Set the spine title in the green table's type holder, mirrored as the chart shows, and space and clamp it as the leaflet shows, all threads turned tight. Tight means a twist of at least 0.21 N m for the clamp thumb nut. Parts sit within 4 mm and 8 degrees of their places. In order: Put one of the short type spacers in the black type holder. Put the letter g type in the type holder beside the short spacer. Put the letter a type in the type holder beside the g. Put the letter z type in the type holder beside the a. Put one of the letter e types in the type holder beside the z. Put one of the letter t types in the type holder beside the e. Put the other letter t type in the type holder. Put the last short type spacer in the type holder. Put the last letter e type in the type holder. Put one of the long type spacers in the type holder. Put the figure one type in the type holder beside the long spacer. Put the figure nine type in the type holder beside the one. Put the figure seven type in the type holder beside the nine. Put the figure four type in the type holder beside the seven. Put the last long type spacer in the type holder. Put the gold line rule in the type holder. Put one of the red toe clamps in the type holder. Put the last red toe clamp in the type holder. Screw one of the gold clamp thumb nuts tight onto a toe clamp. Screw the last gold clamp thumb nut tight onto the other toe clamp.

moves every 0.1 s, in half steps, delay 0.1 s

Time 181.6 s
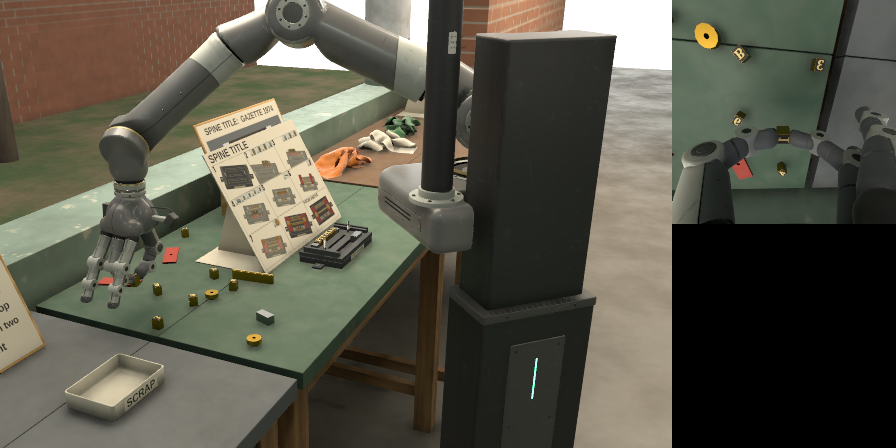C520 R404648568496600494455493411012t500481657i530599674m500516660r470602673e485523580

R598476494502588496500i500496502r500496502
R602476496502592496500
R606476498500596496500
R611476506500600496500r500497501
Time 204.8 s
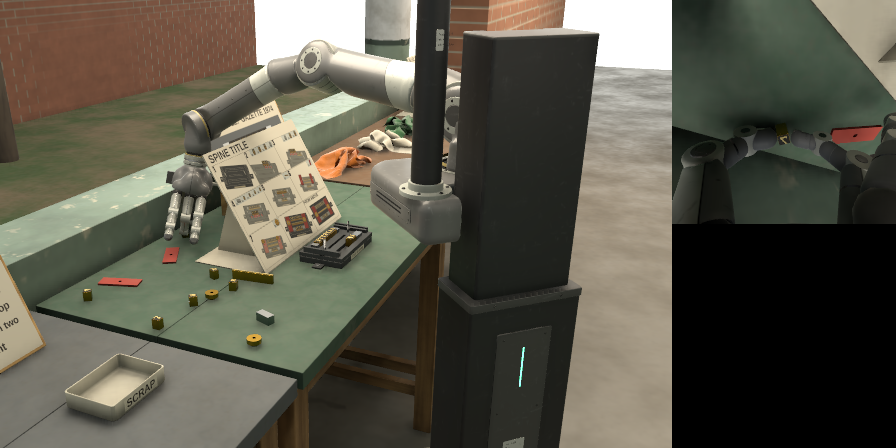C520 R405663668482596480514482403015t500480658i530625657m500518660r470625657e497554640

Rt500503500m500500501
R500500500t500500499i500499501m500498499r500499501
Rt500502497i500493506m500493496r500493506
Rt500504497m500489494
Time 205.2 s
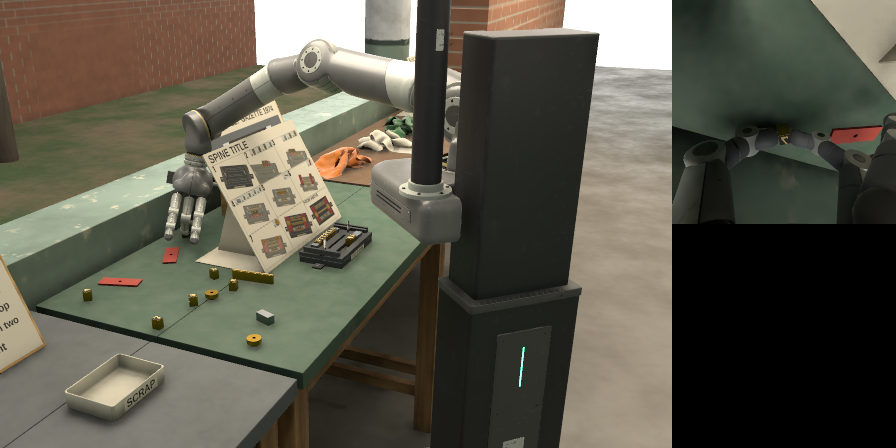C520 R405663668482596480514482403012t500481658i530624657m500517660r470624657e497554640

Ri500492506m500491495r500492506
Rt500506497i500492506m500492496r500492506
Ri500492506m500492497r500492506
Ri500492505r500492505
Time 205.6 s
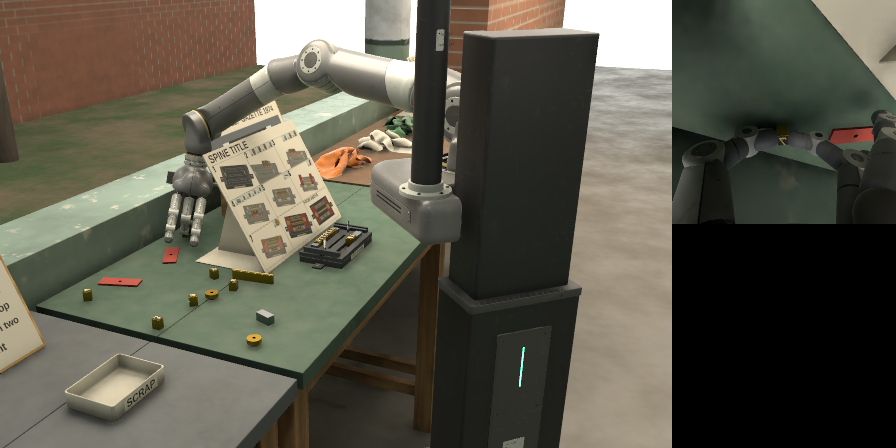C520 R405663668482596480514482403009t500481657i530614665m500514659r470614666e497554640

Rt500506498i500492505r500492505
Rt500507497i500492505m500491496r500492505
R500496500i500492505r500492505
R500482500i500492504r500492504
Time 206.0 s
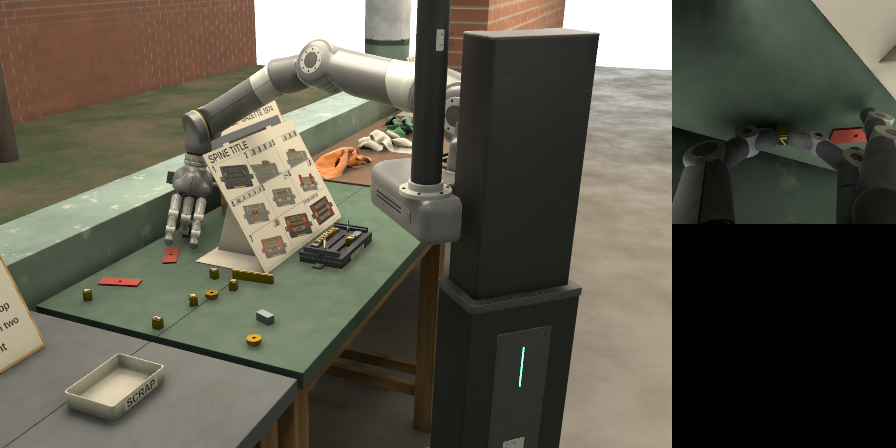C520 R405663668482596480514482403009t500482657i530604672m500514659r470604672e497554640

R500462500
R501440498i500496502
R502426496i500496501r500497501
R502406490501502498500
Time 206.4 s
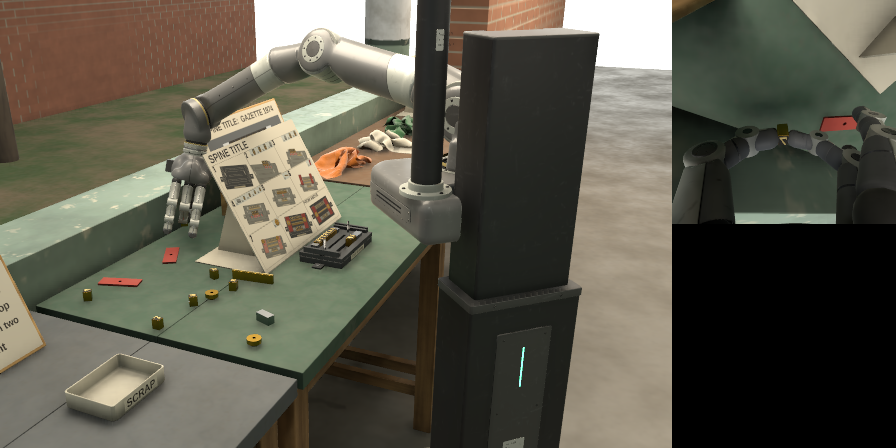C520 R405653668481596480514482403009t500482657i530597675m500514659r470597675e498548640

R504390486501504498500
R503380482500506500500
R503378482498506499500
R505378483498508499500
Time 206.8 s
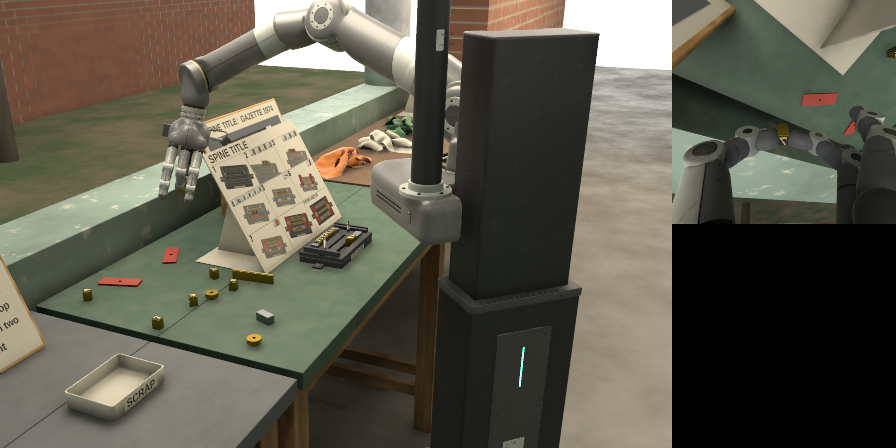C520 R406629665480596482510483402009t500482657i530594676m500514659r470595676e502530637

R511378485498512499500
R527382492498524499500
R546390500499538497500
R567414511499556497500
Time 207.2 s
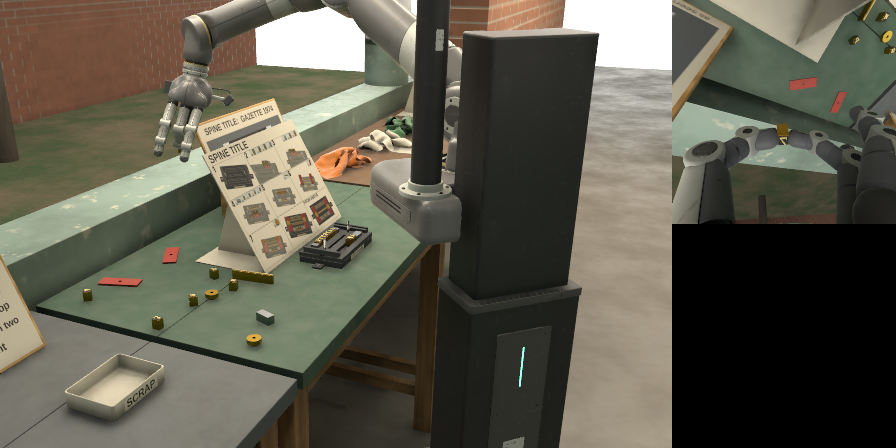C520 R410602663478596484495483402009t500482657i530594676m500514659r470595676e509513632

R585440521498572499500
R601466533500584500500
R612484539500592500500
R613494540498596499500
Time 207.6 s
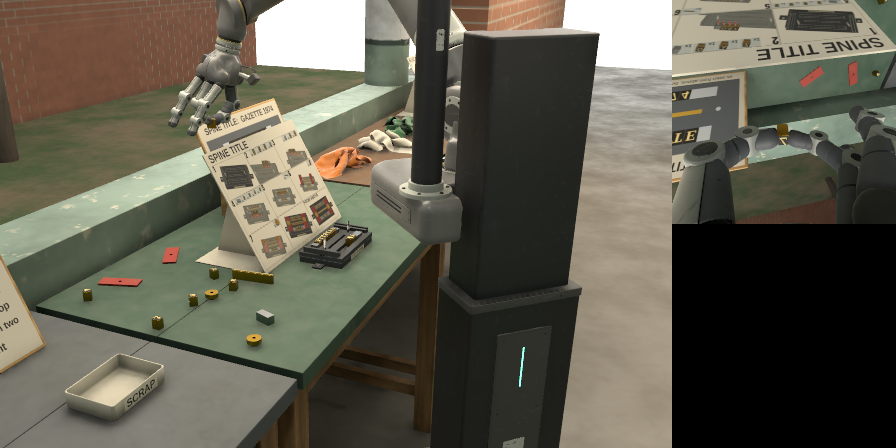C520 R430591669473596499442483421009t500482657i530594676m500514659r470595676e525492622

R611496541498596499500e534454436
R610496543499596497500
R611494541499596497500
R612496544501596498500
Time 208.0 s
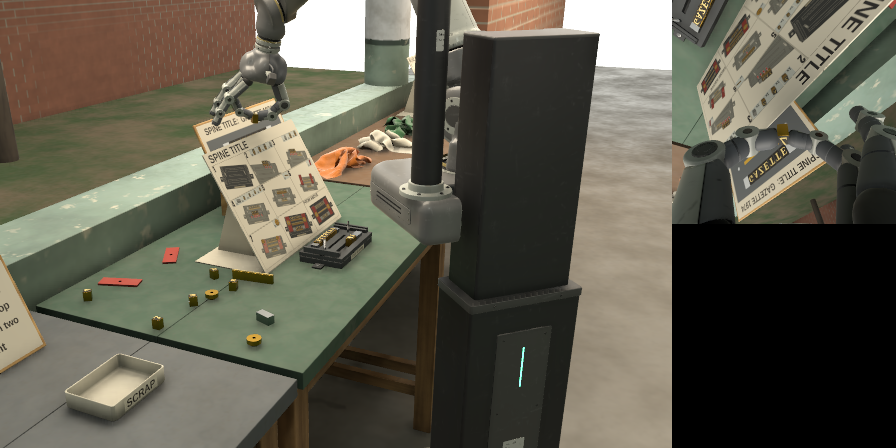C520 R455590678479596517403482482009t500482657i530594676m500514659r470595676e535480608

R610496543501596498500
R610498543499596497500
R609500545500594496500
R608518542500590496500
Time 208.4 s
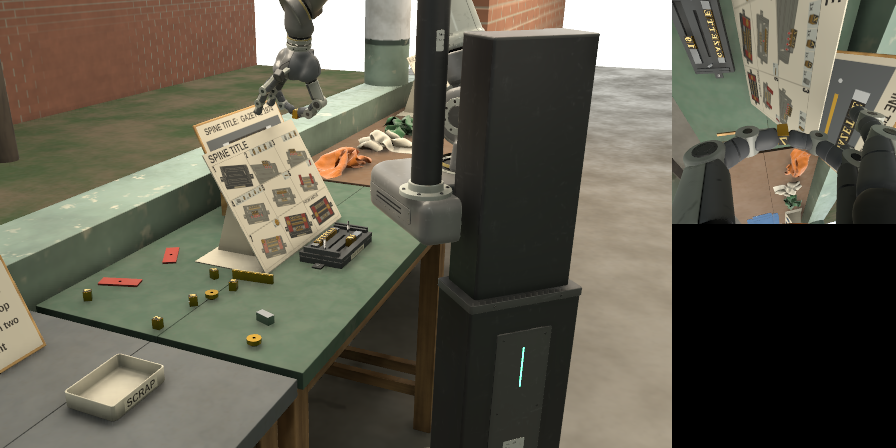C520 R480589688495596526417481553009t500482657i530594676m500514659r470595676e538477602

R602538535499584497500
R591562526499570497500
R578584516501554498500
R565602506502536496500
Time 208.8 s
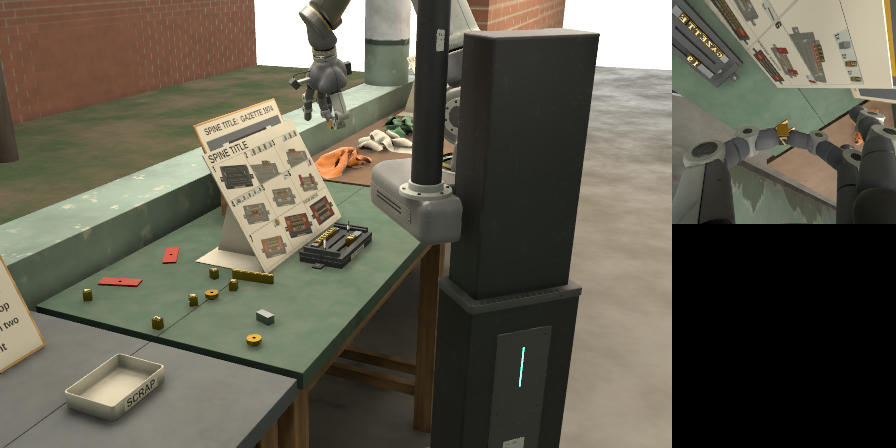C520 R502600695511597523461483590009t500482657i530594676m500514659r470595676e535479604

R550608500501522498500
R542612494500516500500
R539616491500512500500
R537616490502510501500
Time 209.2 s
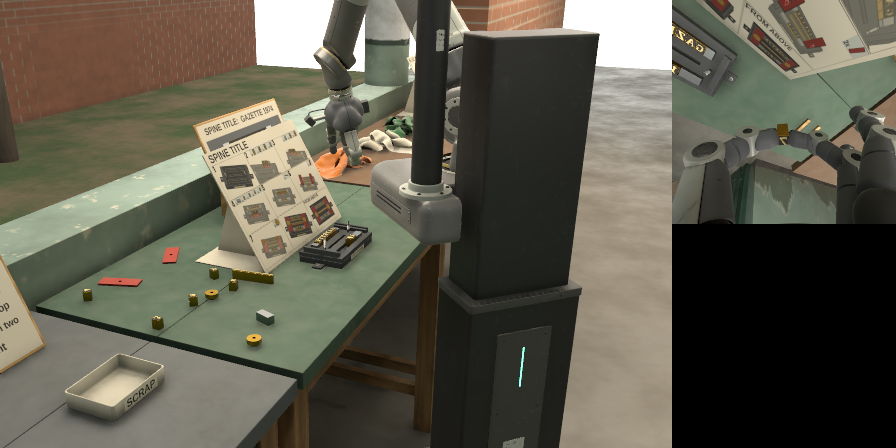C520 R514624694516596521478483596009t500482657i530594676m500514659r470595676e527486613

R536614492502510501500
R534606493500508500500
R529596493500508500500
R520578493502506501500
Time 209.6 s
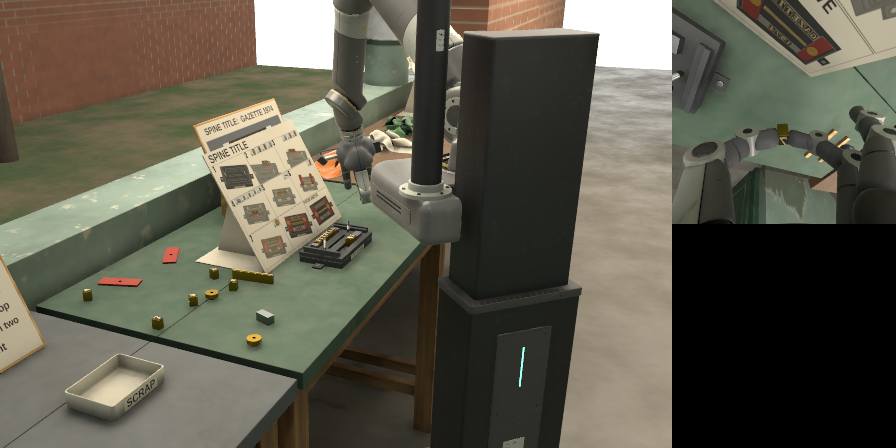C520 R522649693518596519486483598009t500482657i530594676m500514659r470595676e519498625

R513562495
R505544498
R502528501500500500500
R500514500
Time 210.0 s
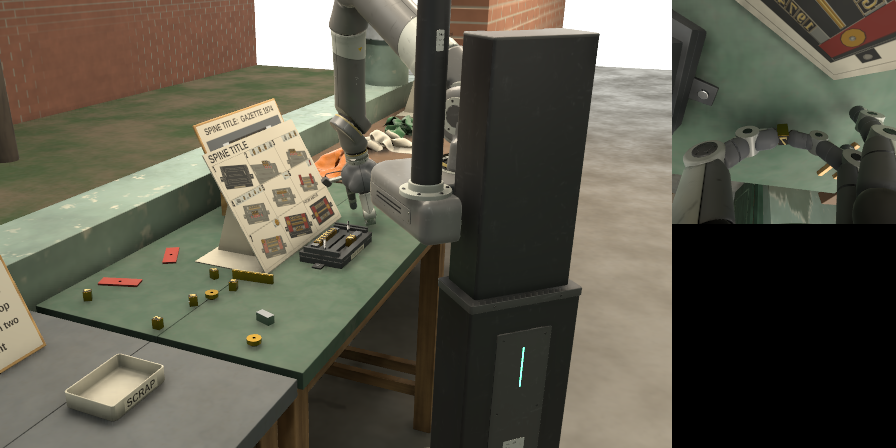C520 R524661692519596519488483598009t500482657i530594676m500514659r470595676e514507631

hold
hold
Rt500506497m500492497
R500500500t500502499m500497499
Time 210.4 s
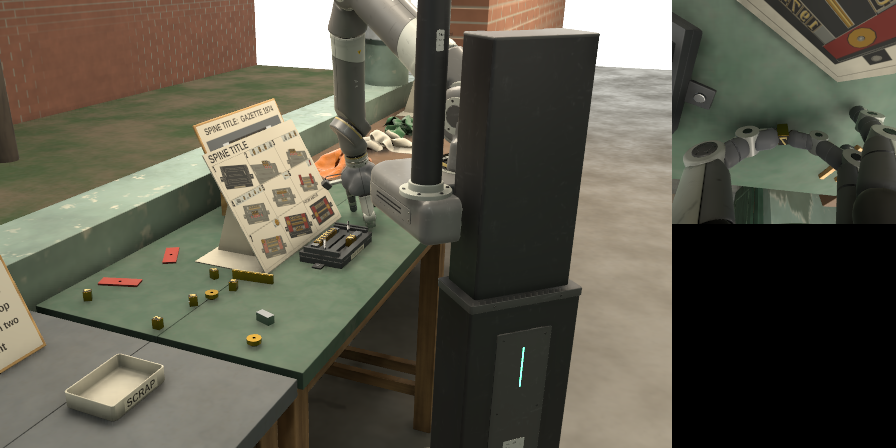C520 R524663692519596519488483598009t500482657i530594676m500514659r470595676e514509632

Rt500499500m500501500
Rt500498500m500502500
R500500500t500497500m500502500
Rt500496500m500503499
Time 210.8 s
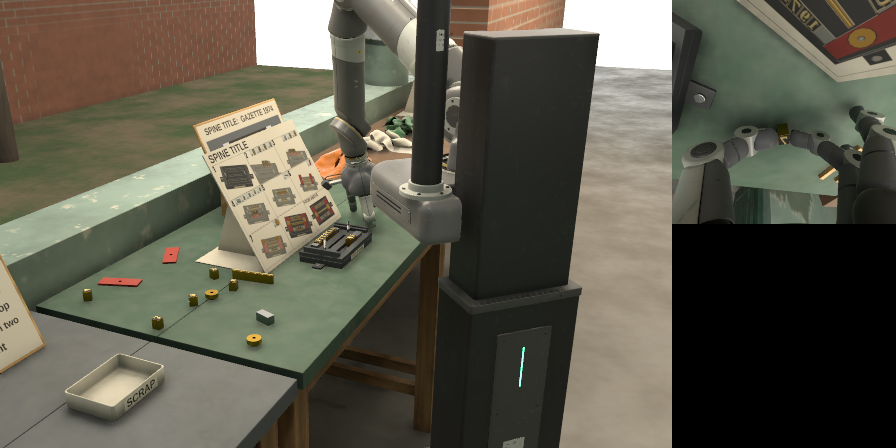C520 R524663692519596519488483598013t500480658i530594676m500517660r470595676e514509632

Rt500495500i500512494m500505500r500512494
Rt500497500i500517491r500520489
Ri500521488r500520488
Rr500516489
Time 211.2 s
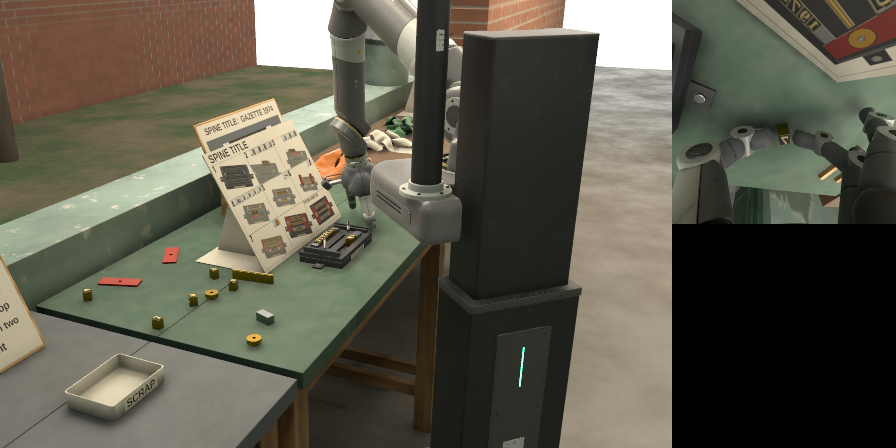C520 R524663692519596519488483598022t500476657i530607669m500521660r470610668e514509632

Ri500511492r500511492
Ri500508493r500507494
R500498500i500507495
R500484500r500503497
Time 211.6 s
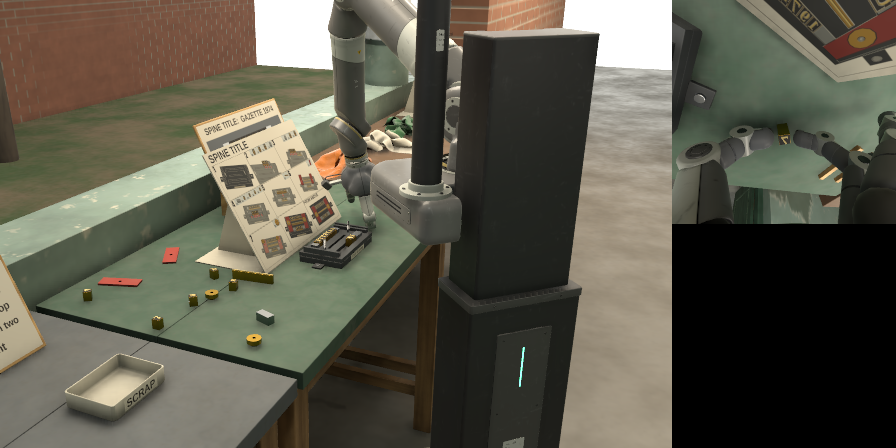C520 R524663692519596519488483598023t500476657i530622659m500522660r470622659e514509632

R500466500
R500454500499514502500r500504496
R500452500498530504500
R498468504497556507500
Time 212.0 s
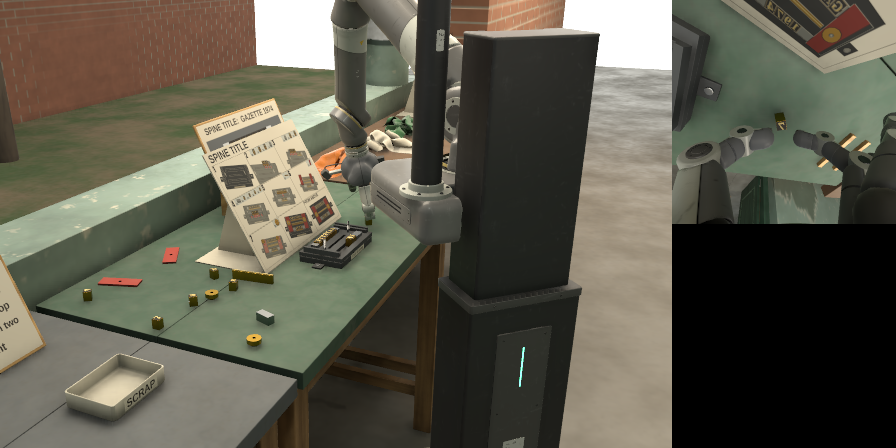C520 R524655692519596518496482598023t500476657i530624657m500522660r470622660e516504629

R498490504495582511500
R500502504498594514500
R498502504500596515500t500501500m500499500r500503497
R499502502503594514500t500502500i500499501m500497499r500502498
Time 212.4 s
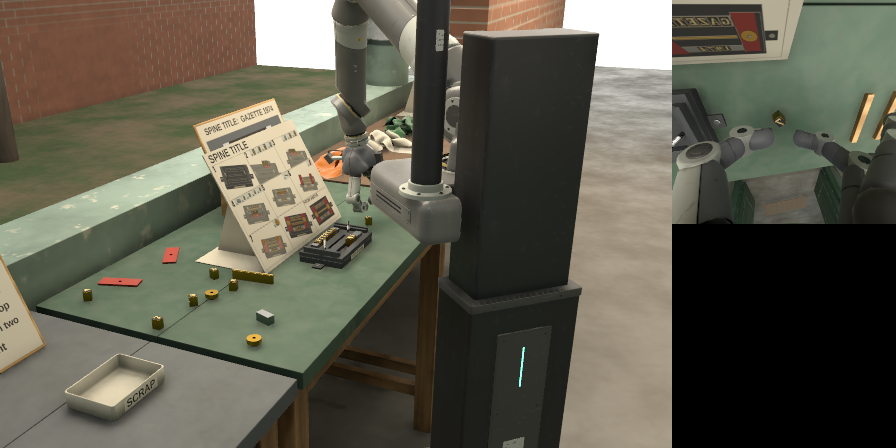C520 R524652693517598505556486582023t500476657i530624657m500522660r470622659e516504630

R499504502507592514500t500501500i500501500m500499500r500503497
R500506500509582510500r500505496
R502508496508566508500
R501512494505544504500r500503497
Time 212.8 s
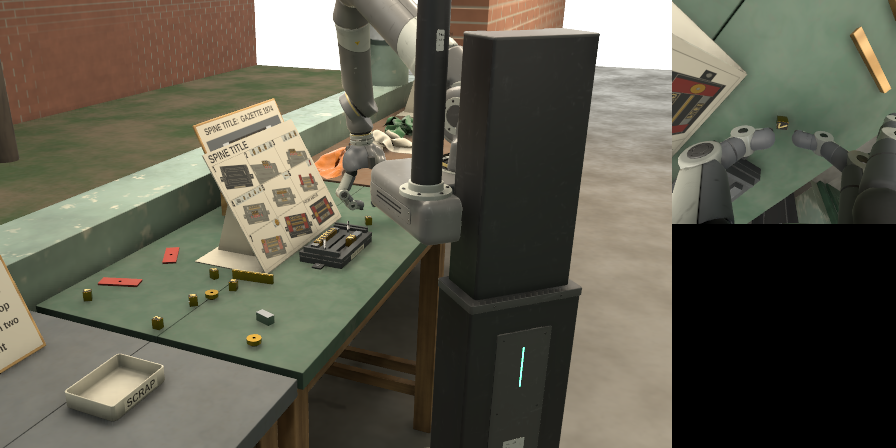C520 R523653692509600501596491528020t500477657i530625657m500520660r470623658e515507631

R502514494503522503500
R502510494502508501500
hold
hold
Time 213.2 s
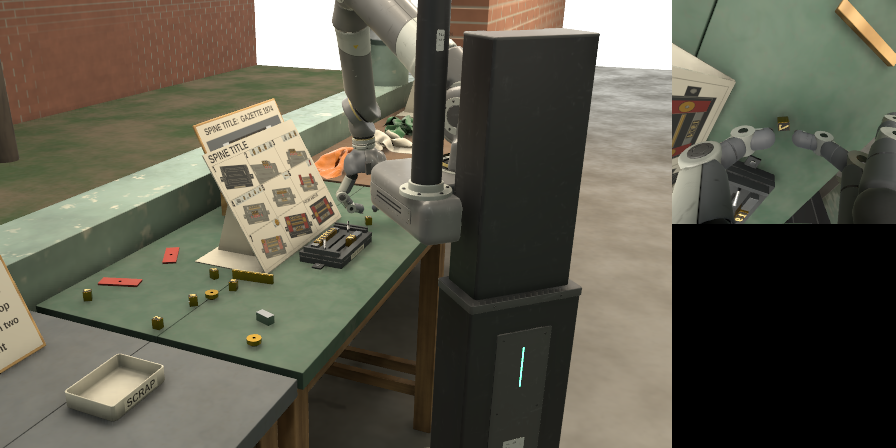C520 R524656691508600501599492512020t500477658i530624658m500520660r470625657e513508631

hold
hold
R502514501500490500500
R503526503500482500500
R503530503500486500500t500502500i500499500m500497499r500498502
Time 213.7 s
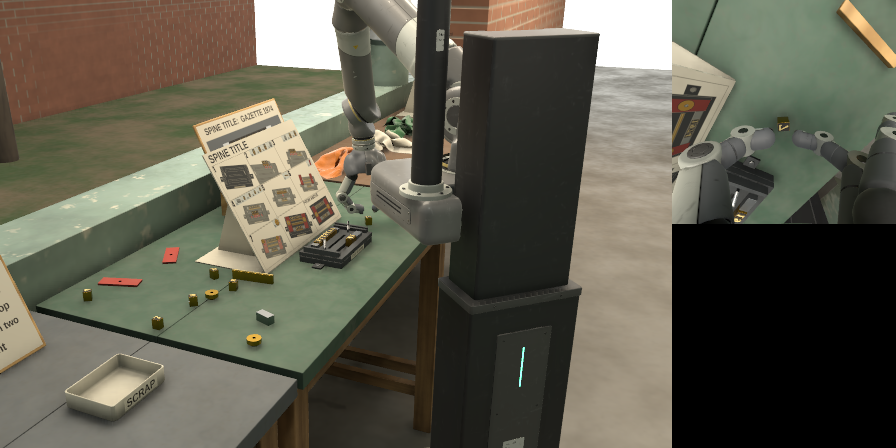C520 R524657691508600502599492515020t500477658i530624658m500520660r470625657e513509632

R502526501499492502500t500503500i500501499m500497500r500500501
R502516501t500505500m500496500
R502506501m500496501
R500502500t500499500m500499500
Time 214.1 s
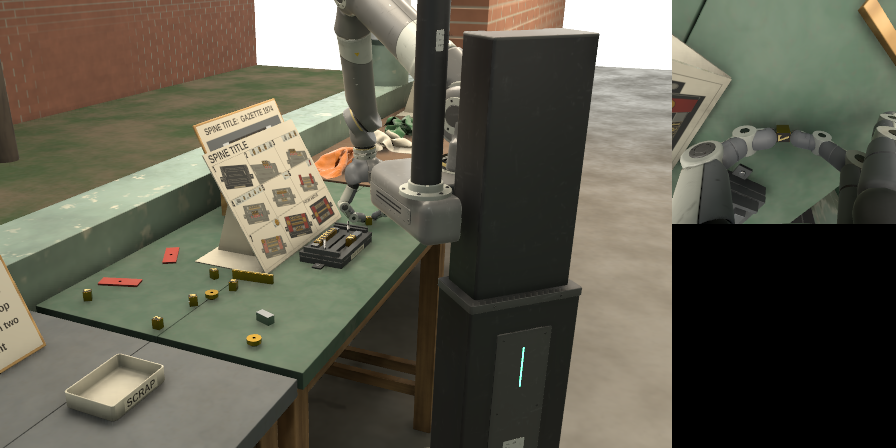C520 R524662692507600502597492522015t500479658i530622659m500518660r470625657e515512636

Rt500501499i500500499m500496498r500499500
Rt500503498i500496503m500492495r500496503
Rt500505497i500493506m500490494r500493506
R500498500i500493505m500491496r500493505
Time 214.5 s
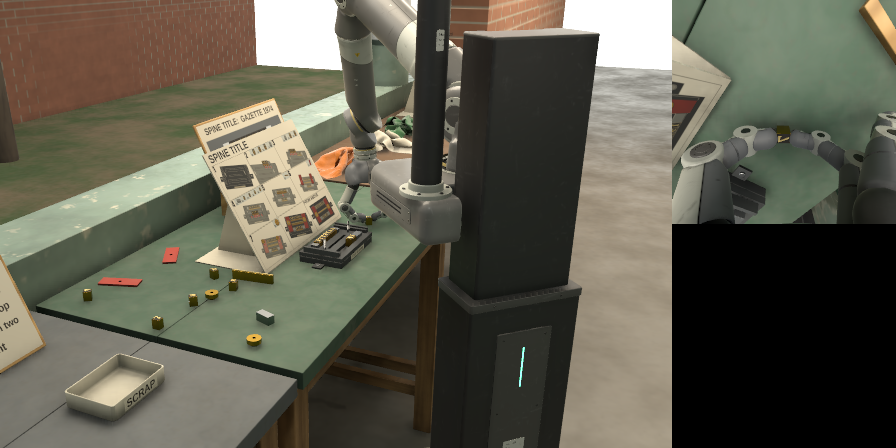C520 R524663692507600502597493522013t500480657i530619662m500516659r470619662e515512636

R500482500t500506498i500495504m500491496r500495504
R500462500i500495503r500495503
R500444496i500494504r500494504
R498430488500504500500i500495503
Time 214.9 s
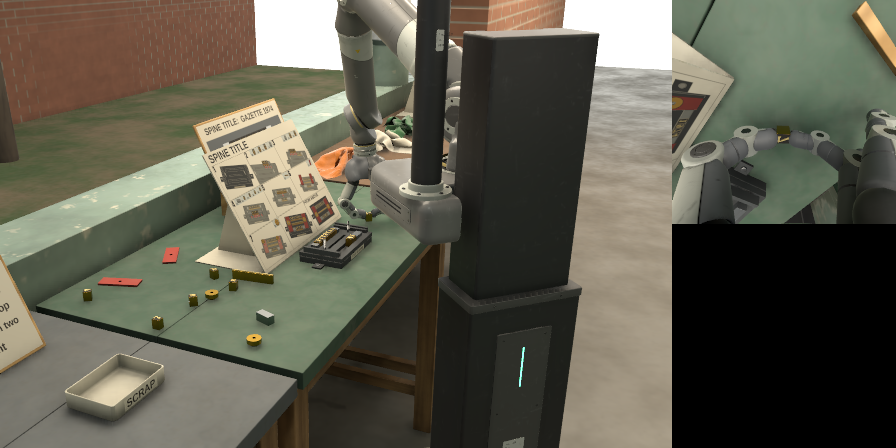C520 R524659692507600502597493522012t500481657i530611668m500516659r470611668e515509634

R491422466499514502500i500494503r500494503
R483426438498522504500
R475450411498532504500i500495503m500490496r500496502
R470476393498538506500i500494503r500494503
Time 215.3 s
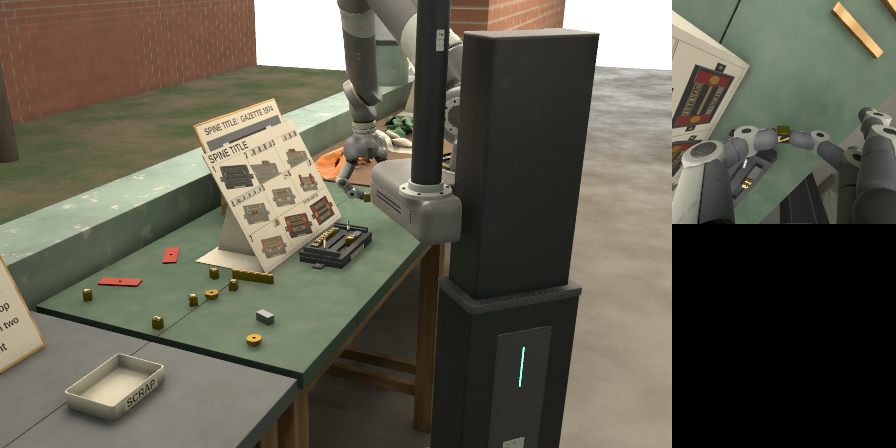C520 R522642684505600501599495513012t500481657i530603672m500516659r470603672e517497621

R468492386499540508500
R469498384499542508500
R470504387499540506500i500497501r500497501
R472510399499536506500
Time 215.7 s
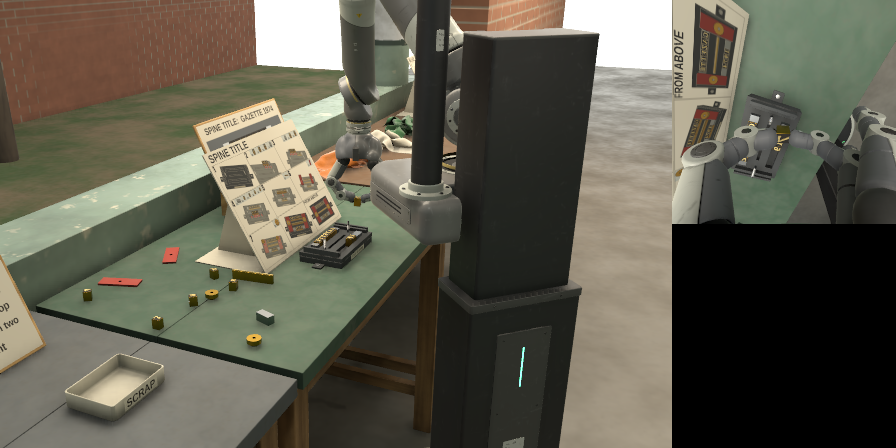C520 R515639660500600500598500482012t500481657i530598675m500516660r470598675e518488605

R480520424500528504500i500498501r500497501
R488526451501518503500
R494526473499508502500
R498522488
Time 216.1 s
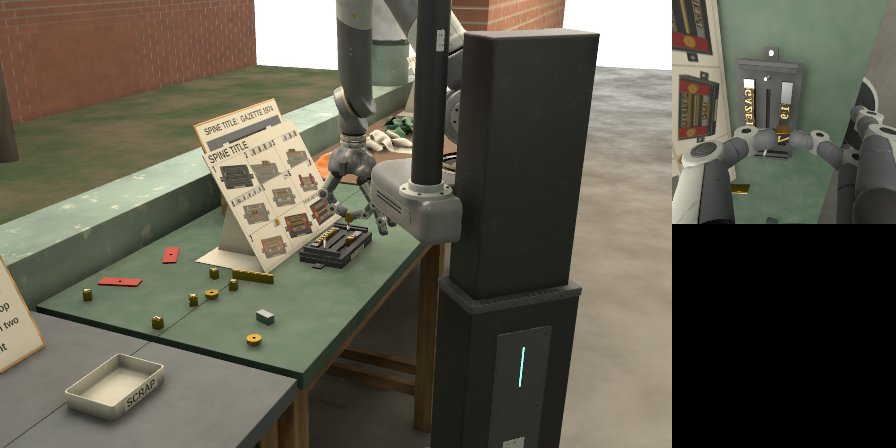C520 R511643643497600502592504461012t500481657i530595676m500516660r470595676e518485598

R500516496
R498512499500500500500
R500508500
R500502500
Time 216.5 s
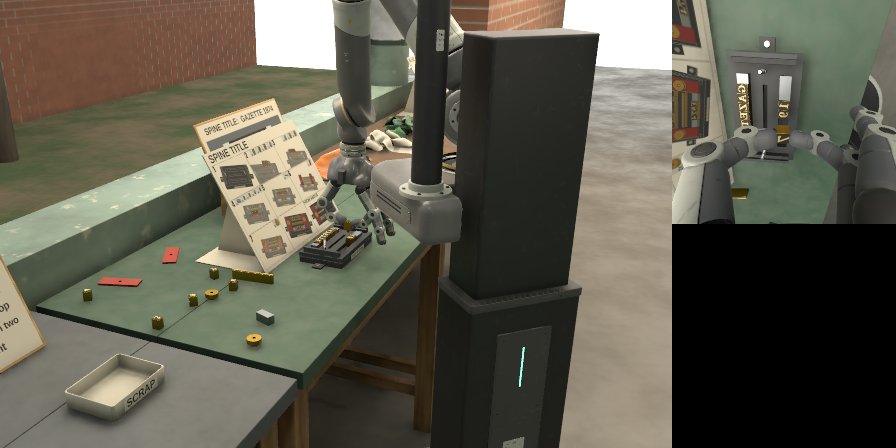C520 R510647641496600502591504460012t500481657i530595676m500516660r470594676e516487601

hold
hold
hold
hold
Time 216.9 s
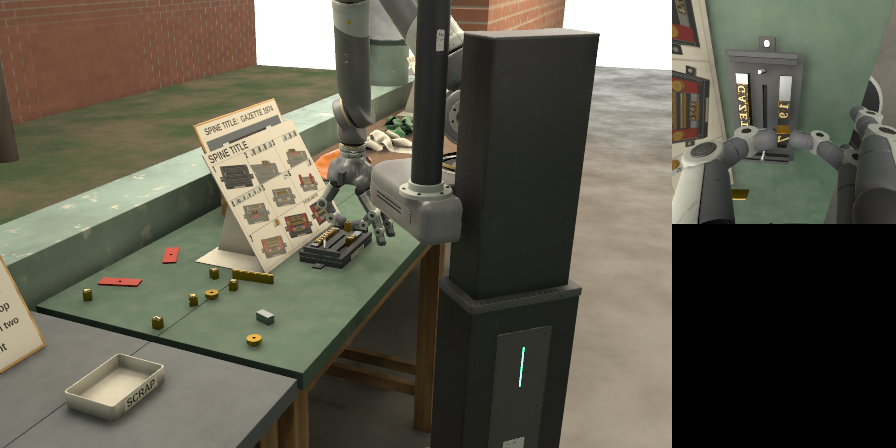C520 R510648641496600502591504460012t500481657i530595676m500516660r470594676e516487601

hold
R497514497
R496528494
R497530497
R499524497
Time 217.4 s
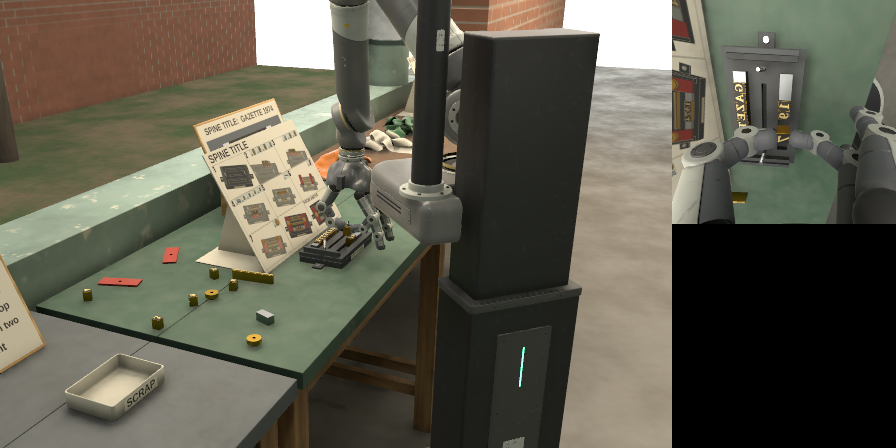C520 R510651640497600502591504460012t500481657i530595676m500516660r470594676e515489604

R501520498e500512526
R501518498e503510523
R503512499e505506519
R504506500e499504508
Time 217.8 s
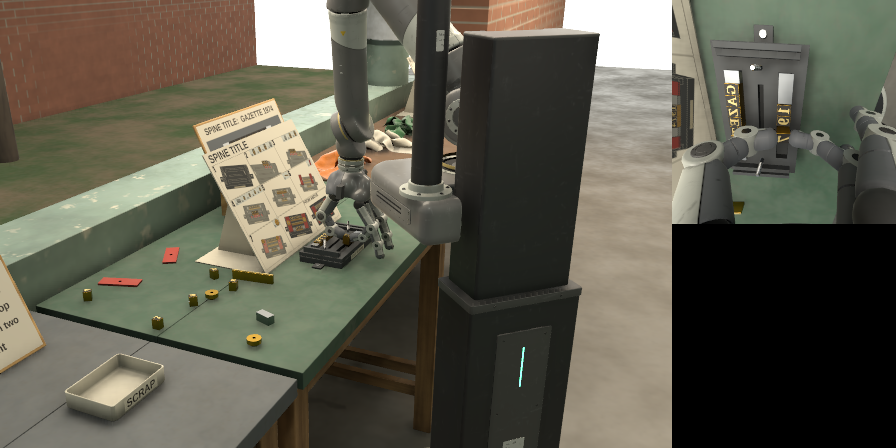C520 R510656640497600502591504460012t500481657i530595676m500516660r470594676e514492609

R501506498496500494500e467514479
R496508500493500486500
R497508503494500484500
R501504507497500488500
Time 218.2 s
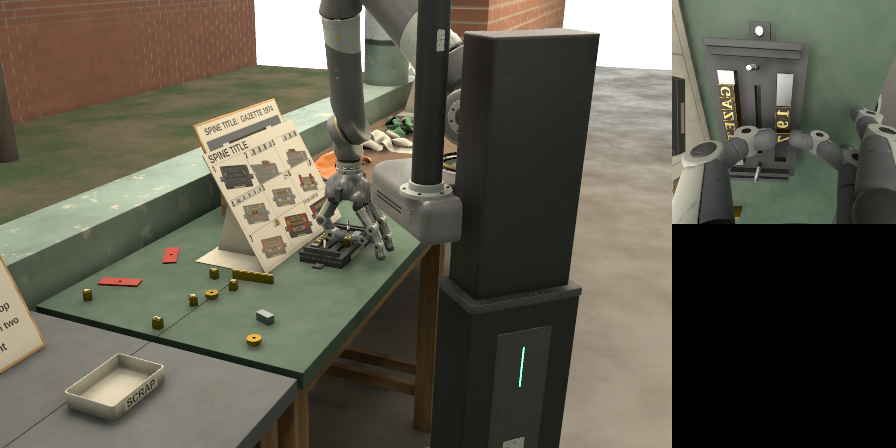C520 R510658640501600499591498460012t500481657i530595676m500515660r470594676e508496606

R505500509
hold
hold
Rt500504498m500492496
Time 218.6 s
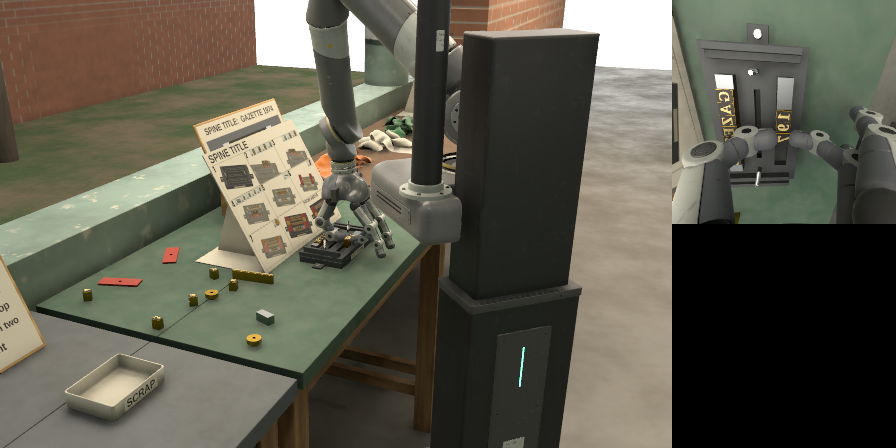C520 R510658641507600497591493460012t500481657i530595676m500515660r470594676e503499602

Rt500501500m500497499
Rt500499500m500501500
Rt500498500m500502500
Rt500497500
